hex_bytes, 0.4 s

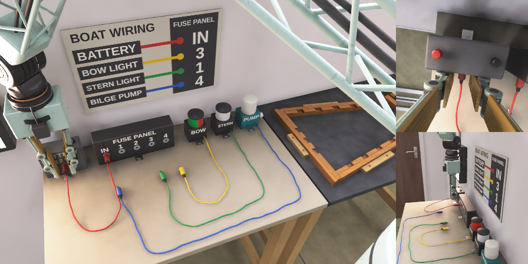R -362 677 546, 0 100 0, 94 0 35, 31. Camera 735, 1 70 71, 100 -2 0

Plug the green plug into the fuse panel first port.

77D8976E8800800802D23
